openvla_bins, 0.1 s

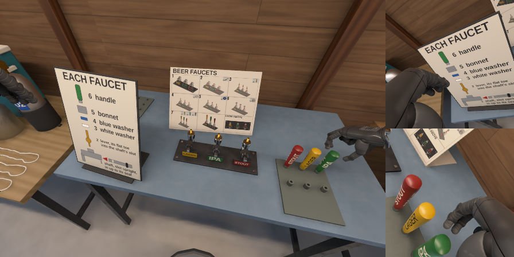R 509 81 582, 0 70 71, -40 -65 64, 44, tips 15 17 124, 24 76 125, 6 77 125, -10 40 66, -22 39 59. L -323 -20 295, 0 70 71, 16 70 -69, 96, tips 15 12 123, 21 -106 124, 4 -106 125, -13 -107 122, -28 -104 102. Base. Head -9 45. Camera 620, 0 -70 -71

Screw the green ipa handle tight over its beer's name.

128 131 130 128 128 128 116 128 128 128 128 128 128 128 128 128 128 128 128 128 128 128 128 128 128 128 128 128 255 128 128 128 128 128 128 128 128 128 128 128 128 128 128 128 128 128 128 128 128
